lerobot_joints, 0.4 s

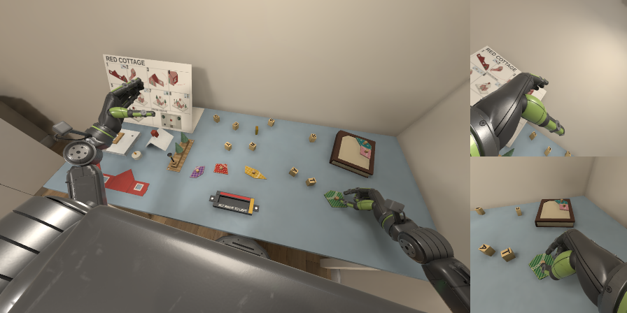R joints -28 55 2 120 37 -33 69, 395 -303 46, 25 57 -78, 91 -42 -1, 11, tips 15 28 124, 15 66 125, 6 43 74, -10 40 66, -22 39 59. L joints -13 20 45 119 100 -41 16, 414 402 303, 70 -72 0, -67 -66 -35, 96, tips 15 12 123, 21 -106 124, 4 -106 125, -13 -107 122, -28 -104 102. Torso joints 452. Base. Camera 88 20 609, 54 16 -83, 28 -96 0
{"right_j1.pos": -27.5, "right_j2.pos": 55.3, "right_j3.pos": 2.0, "right_j4.pos": 120.0, "right_j5.pos": 36.6, "right_j6.pos": -32.8, "right_j7.pos": 68.8, "right_grip.pos": 12, "right_thumb_x.pos": 15.4, "right_thumb_y.pos": 28.2, "right_thumb_z.pos": 124.2, "right_index_x.pos": 15.5, "right_index_y.pos": 65.7, "right_index_z.pos": 125.3, "right_middle_x.pos": 6.4, "right_middle_y.pos": 43.2, "right_middle_z.pos": 73.7, "right_ring_x.pos": -9.8, "right_ring_y.pos": 40.0, "right_ring_z.pos": 65.9, "right_little_x.pos": -21.5, "right_little_y.pos": 39.1, "right_little_z.pos": 59.5, "left_j1.pos": -13.3, "left_j2.pos": 20.2, "left_j3.pos": 44.9, "left_j4.pos": 118.6, "left_j5.pos": 99.7, "left_j6.pos": -40.5, "left_j7.pos": 16.2, "left_grip.pos": 100, "left_thumb_x.pos": 15.0, "left_thumb_y.pos": 12.0, "left_thumb_z.pos": 123.1, "left_index_x.pos": 21.1, "left_index_y.pos": -105.6, "left_index_z.pos": 124.2, "left_middle_x.pos": 4.0, "left_middle_y.pos": -106.2, "left_middle_z.pos": 125.3, "left_ring_x.pos": -12.6, "left_ring_y.pos": -106.9, "left_ring_z.pos": 121.5, "left_little_x.pos": -28.1, "left_little_y.pos": -104.4, "left_little_z.pos": 102.2, "t1.pos": 451.6, "forward.pos": 0.0, "left.pos": 0.0, "turn_left.pos": 0.0}

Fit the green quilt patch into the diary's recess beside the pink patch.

{"right_j1.pos": -26.4, "right_j2.pos": 54.4, "right_j3.pos": 0.7, "right_j4.pos": 119.1, "right_j5.pos": 35.9, "right_j6.pos": -32.7, "right_j7.pos": 68.4, "right_grip.pos": 12, "right_thumb_x.pos": 15.4, "right_thumb_y.pos": 27.8, "right_thumb_z.pos": 124.4, "right_index_x.pos": 15.5, "right_index_y.pos": 65.7, "right_index_z.pos": 125.5, "right_middle_x.pos": 6.4, "right_middle_y.pos": 43.5, "right_middle_z.pos": 73.0, "right_ring_x.pos": -9.8, "right_ring_y.pos": 39.9, "right_ring_z.pos": 65.9, "right_little_x.pos": -21.2, "right_little_y.pos": 39.1, "right_little_z.pos": 58.9, "left_j1.pos": -13.3, "left_j2.pos": 20.2, "left_j3.pos": 44.9, "left_j4.pos": 118.6, "left_j5.pos": 99.7, "left_j6.pos": -40.5, "left_j7.pos": 16.2, "left_grip.pos": 100, "left_thumb_x.pos": 15.0, "left_thumb_y.pos": 11.9, "left_thumb_z.pos": 123.1, "left_index_x.pos": 21.1, "left_index_y.pos": -105.6, "left_index_z.pos": 124.2, "left_middle_x.pos": 4.0, "left_middle_y.pos": -106.2, "left_middle_z.pos": 125.3, "left_ring_x.pos": -12.6, "left_ring_y.pos": -106.9, "left_ring_z.pos": 121.5, "left_little_x.pos": -28.1, "left_little_y.pos": -104.4, "left_little_z.pos": 102.2, "t1.pos": 451.6, "forward.pos": 0.0, "left.pos": 0.1, "turn_left.pos": 0.0}
